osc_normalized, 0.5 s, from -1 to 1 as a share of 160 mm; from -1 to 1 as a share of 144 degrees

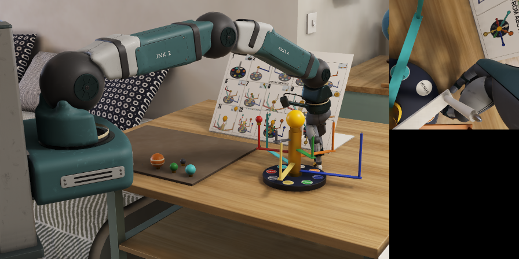R 723 147 846, -16 -48 -86, 51 71 -49, 15, tips 15 26 124, 15 68 126, 6 44 74. Base. Camera -169 -1032 1372, 40 87 -29, 91 -42 -3

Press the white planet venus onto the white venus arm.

[-0.001, -0.001, -0.010, 0.000, 0.000, 0.000, 0.86, 0.000, 0.030, 0.000, 0.002, -0.047, -0.002, 0.000, 0.000, 0.000, 0.000, 0.000, 0.000]
